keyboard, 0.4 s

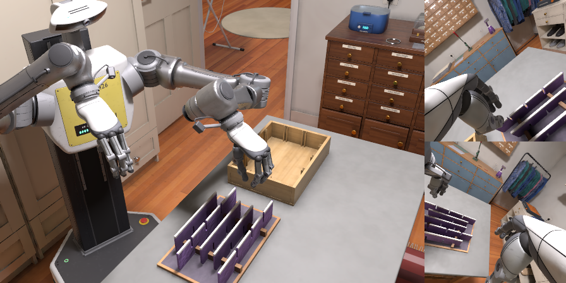R -252 584 832, 0 100 0, 60 0 -80, 104, tips 9 -10 133, 25 112 135, 7 113 135, -11 113 131. L 75 705 886, 2 100 -1, -80 3 60, 14, tips 16 -35 134, 25 -65 135, 6 -66 135, -11 -66 131. Base. Camera 893, -2 55 83, 100 3 0

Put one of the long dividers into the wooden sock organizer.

L> a15 f40 s72 q4 x4 thumb 0 1 1 index 0 -2 1 middle 0 -1 1
